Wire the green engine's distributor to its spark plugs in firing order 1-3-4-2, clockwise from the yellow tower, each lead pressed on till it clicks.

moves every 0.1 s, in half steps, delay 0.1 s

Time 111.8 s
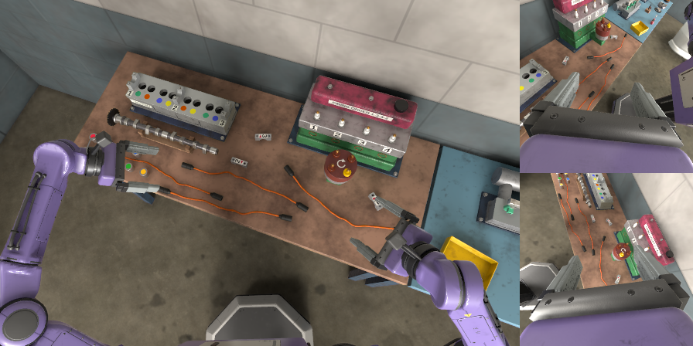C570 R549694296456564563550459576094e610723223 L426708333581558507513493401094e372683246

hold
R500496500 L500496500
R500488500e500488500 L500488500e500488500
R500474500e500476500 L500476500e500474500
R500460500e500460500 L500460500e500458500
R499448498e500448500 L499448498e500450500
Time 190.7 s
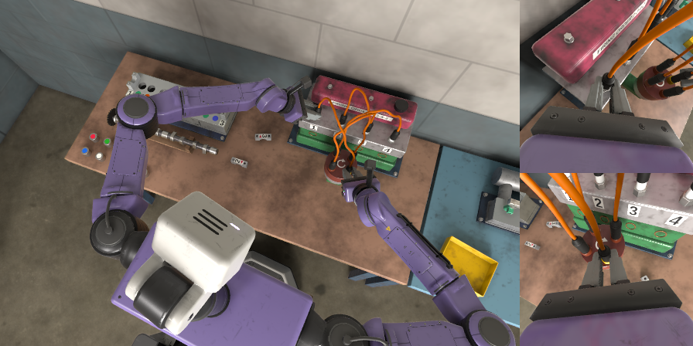C570 R556759347489570571599500515017e600698236 L534748392571570511515501401017e417689361

hold
hold
R499498498500500500500 L499498498
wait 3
R499498498500500500512 L499498498500500500512
hold
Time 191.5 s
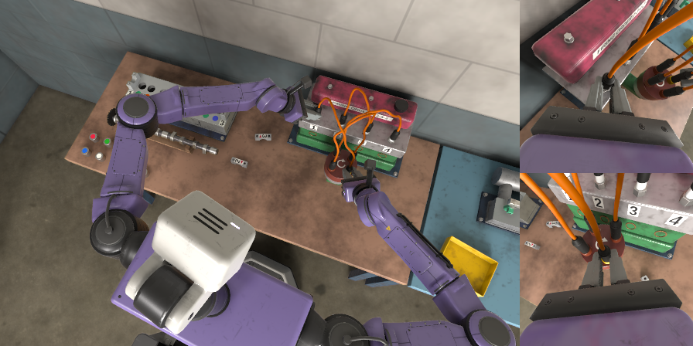C570 R556759347489570570599500515017e600698236 L534748392570570511515501401017e417689361

hold
hold
R501500493 L493500499
R504490480 L477492497
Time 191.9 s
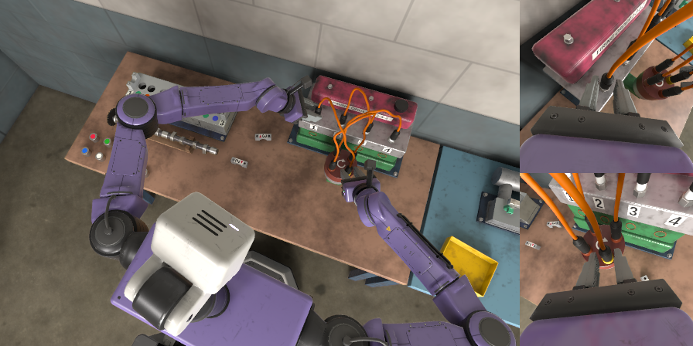C570 R556758347489570571599500515029e600698236 L534748392570570511515501401029e417689361

R507480462500498500500 L458482495
R510468443 L439468492
R512462429 L426460487
R517456420498498501500 L415450486
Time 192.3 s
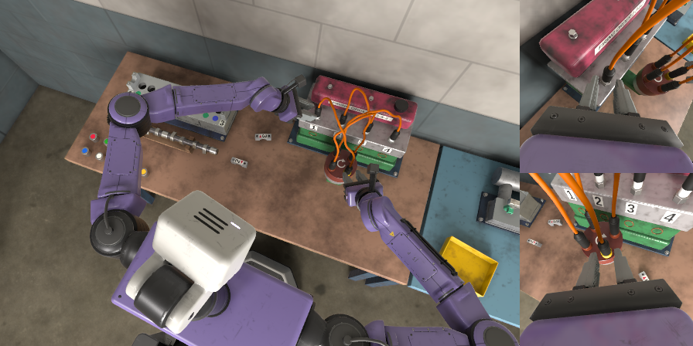C570 R557756343489570570599500515029e600696231 L530746392570570512515501401029e411687360

R522454422 L408446484
R529456432499498503500 L406444485
R527460442 L417452487
R510466443500500500500 L443466490
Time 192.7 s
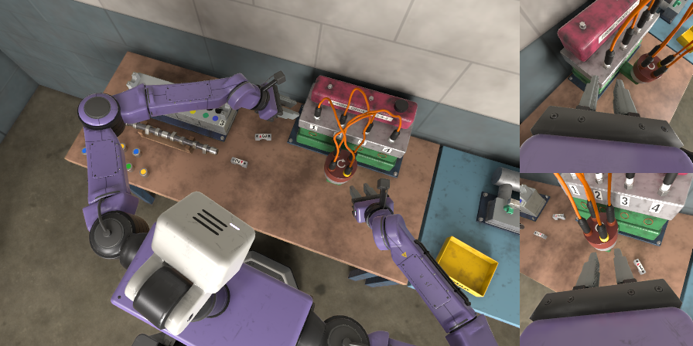C570 R560748329488570570599501516029e598690215 L514737389571570512516501401029e396683358

R494476448502502499500 L469482494
R488486464
hold
hold
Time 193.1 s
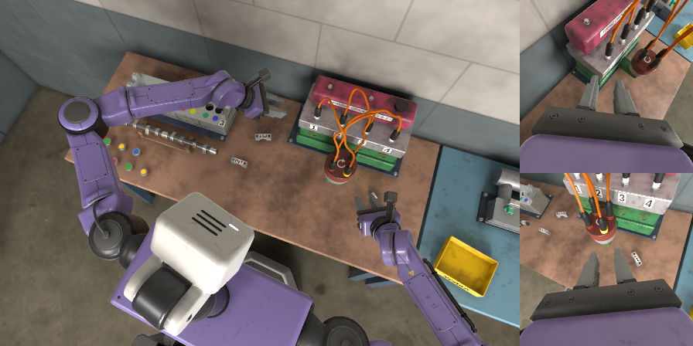C570 R561743320488570571599500516029e594687204 L506733388571570512515501401029e389681355

hold
hold
hold
hold
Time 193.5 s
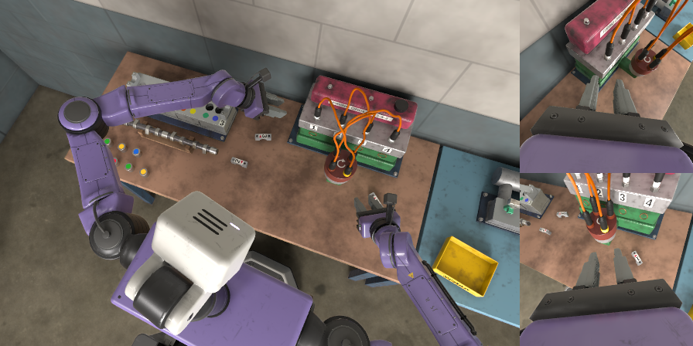C570 R561743320488570571599501516029e594687203 L506733388570570511515501401029e389681355

hold
L500498500
hold
hold
hold
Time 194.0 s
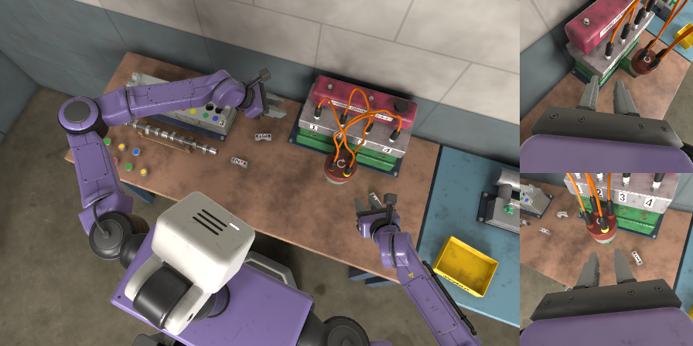C570 R561743320488570571599501516029e594687203 L506732388570570511515501401029e389681355

hold
hold
hold
hold
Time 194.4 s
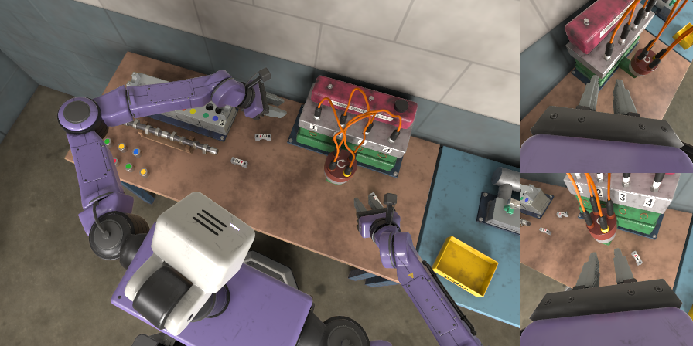C570 R560743320488570571599501516029e594687203 L506732388570570511515501401029e389681355

hold
hold
hold
hold
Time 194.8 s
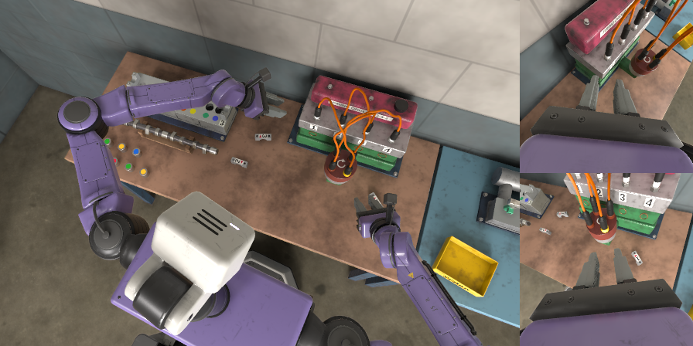C570 R560743320488570571599501516029e594687203 L506732388570570511515501401029e389681355

done
